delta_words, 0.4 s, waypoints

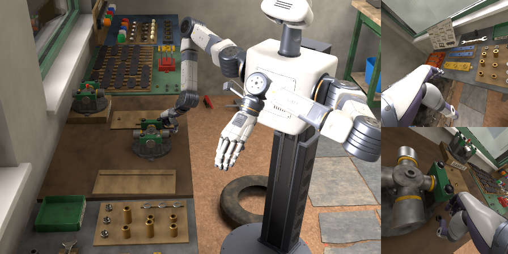R -96 1058 1677, 0 100 0, -81 0 58, 13, tips 17 27 107, 17 67 108, 6 44 74, -10 40 66, -21 39 59. L 125 736 1035, 0 100 0, 66 0 75, 96, tips 15 12 123, 21 -106 124, 4 -106 125, -13 -107 122, -28 -104 102. Base. Camera 1085, 0 52 85, 100 -1 0

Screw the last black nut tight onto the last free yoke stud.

R right 2 down 33 tipaway 0 close 1t500500500i500500500m500500500r500500500l500500500 L right 1 up 1
